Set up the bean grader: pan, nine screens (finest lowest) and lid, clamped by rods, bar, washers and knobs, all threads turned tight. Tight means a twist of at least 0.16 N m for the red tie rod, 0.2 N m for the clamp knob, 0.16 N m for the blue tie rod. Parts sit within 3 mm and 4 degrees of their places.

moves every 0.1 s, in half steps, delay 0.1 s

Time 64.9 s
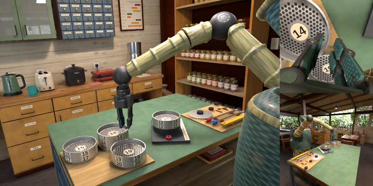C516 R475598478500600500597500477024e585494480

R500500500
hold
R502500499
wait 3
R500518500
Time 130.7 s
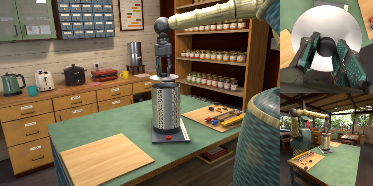C516 R525548516501600500597499476037e639478481

R494522496
hold
R501500497
hold
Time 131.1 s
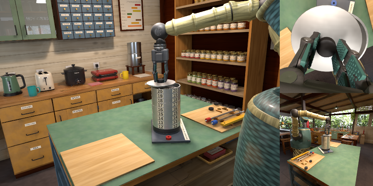C516 R522553514500600500597500476037e636479482

hold
hold
hold
R500498500
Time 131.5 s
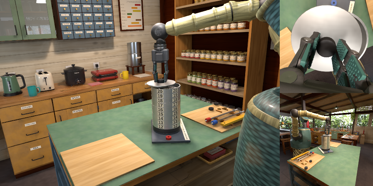C516 R522553514500600500597500476037e637479482

R504500499
R508500497
R509498497
R509498497
R509500497
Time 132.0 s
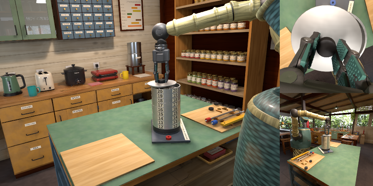C516 R524554513500600500597500476037e638479482

R509500497
R509500497
R509500497
R510500499
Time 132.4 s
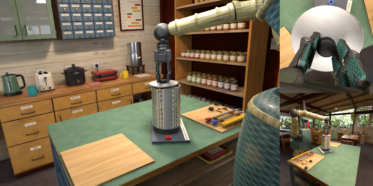C516 R526554513500600500597500476037e640478481

R510500499
R508502497
R505506496
R503508497
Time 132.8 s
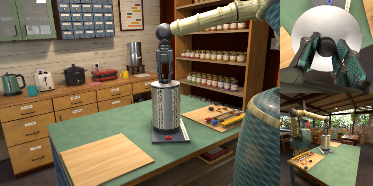C516 R528555513500600500597500476037e642478481

R502508499
R500508500
R500508500
R499504498
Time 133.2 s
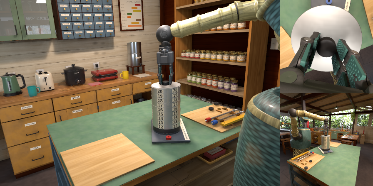C516 R528557512500600500597500476037e642478481

R500498500
hold
hold
R499498498
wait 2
R499500498500500500521
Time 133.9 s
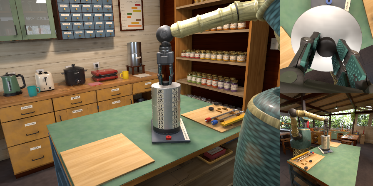C516 R528557512500600500597500476037e642478481

hold
hold
hold
R498498501
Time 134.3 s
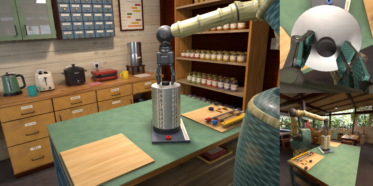C516 R528557512500600500597500476058e642478481

R498488501
R499476498
R501470497
R499470498
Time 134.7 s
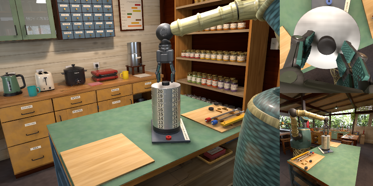C516 R528553512500600500597500476059e642478480

R500482500
hold
R500500500
hold
B500500499
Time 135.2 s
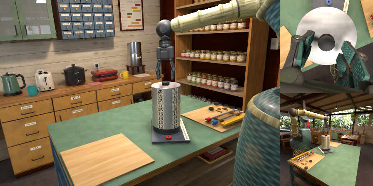C516 R528550512500600500597500476058e642477479

B500500490
B500500475
R504498501 B500500461
B500500459
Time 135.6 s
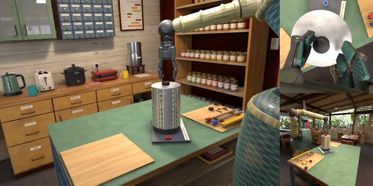C516 R533550515500600500596500473059e647476478

B500500467
B500500484
R493500498
hold
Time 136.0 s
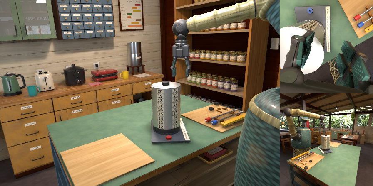C516 R550550521500600500593500464059e658477473

hold
R502500499
hold
hold
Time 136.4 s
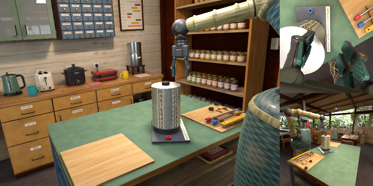C516 R549550521500600500593500464059e658476473

hold
hold
R516512503494504502466
R535528509487508505500
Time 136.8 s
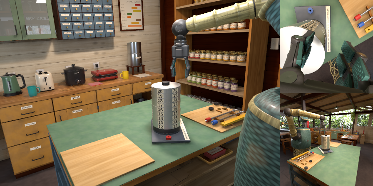C516 R549551521500600500593500464059e658476473

R558542516480514509500
R572554519477518512500e582546535
R575558521475520513500e590556539
R575560521473520514500e588560535
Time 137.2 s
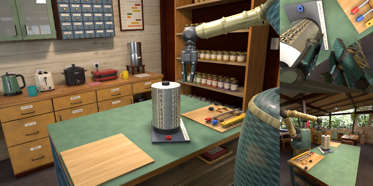C516 R562561524492599485589501454025e670483479

R571558522474520515500e589564531
R569556521474520517500e589568526
R569556521474520517500e588570521
R567556521476520517500e586572515
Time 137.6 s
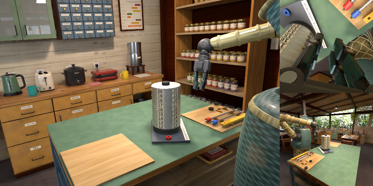C516 R578574529476592468580501440025e690497485

R564556520477520519500e584574511
R562554521477520520500e585578507
R561552523479520520500e581580502
R559554524480520522500
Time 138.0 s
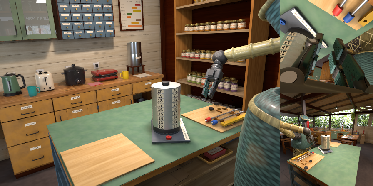C516 R592586533457580458570500429025e709513488

R557554523481520524500
R556554521481520524500
R553554520483520523500
R547556520486518520500
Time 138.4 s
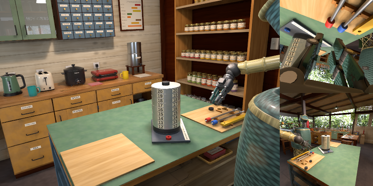C516 R605598538438564455558500419025e725531486

R530552513490512514500
R513542506496506506500e517538500
R502524499e507520502
Re502504499
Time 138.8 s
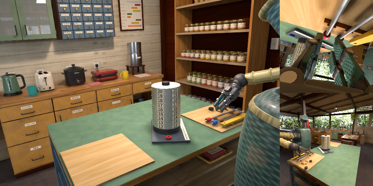C516 R611609541429556457552500415025e734544485

R499500498500500500500
hold
R498502501
R497510499
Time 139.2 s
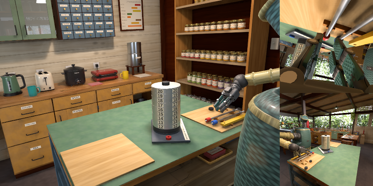C516 R611609541429556457552500415025e734544485

R497522497
R497532497
R497536499
R497534499
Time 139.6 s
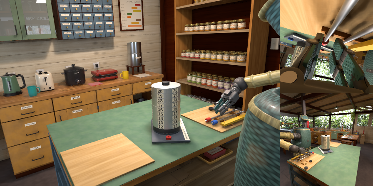C516 R610615541429556457552500415025e733545486

R497526499
R497514499
hold
hold
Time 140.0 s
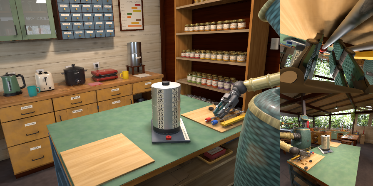C516 R610620541429556457552500415025e732547487

R500498500500500500476
hold
hold
hold
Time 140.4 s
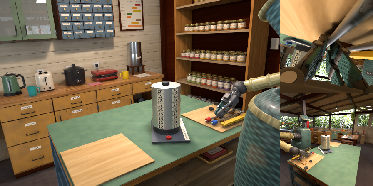C516 R610619541429556457552500415009e732547487

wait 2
R499476498
R496452495502500499500
R486434484506498494500
R474426469508498487500e499454484
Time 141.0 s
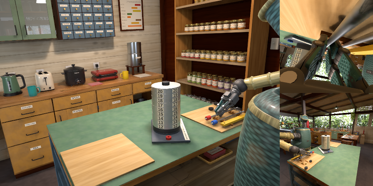C516 R610615540429556457552500415009e733545486

R460434452514498478500e487436486
R451450439518496473500e470418487
R446458434519496468500e454404488
R442460436519498468500e440394487
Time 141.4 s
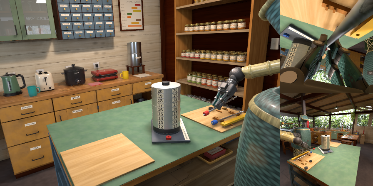C516 R602601531440570462554501416009e730531483

R442462436519498470500e429388484
R442464436519496470500e415386481
R439466439521496469500e400384475
R435470442519498470500e390386470
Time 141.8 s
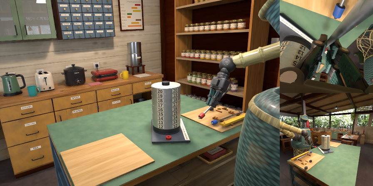C516 R590593517459587473555500417009e714507479

R433472441519498470500e379390463
R434474443521496469500e371396458
R432478443521496469500e362406450
R428480445520498472500e356416444
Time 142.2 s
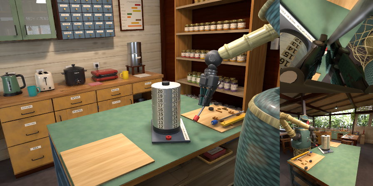C516 R575588505482597487557500418009e688482471

R426484445520498472500e352428439
R425484448522498471500e348438434
R424488450522496471500e347452430
R422492451522496471500e345466426
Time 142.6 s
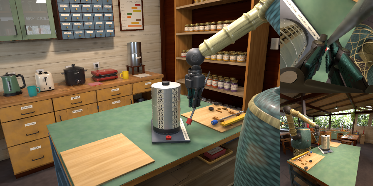C516 R559584493504600503558500419009e655466458

R418494452522498471500e347480424
R416496453522498471500e348492421
R417498455522498471500e352504422
R417504457520498472500e365520447
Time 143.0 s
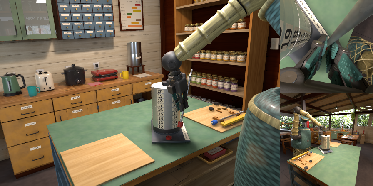C516 R542582483526595520560500420009e621461441

R426514462517498477500e389532479
R442524473515496482500e417536505
R468534486509498490500e448534528
R487538494503500497500e472526529
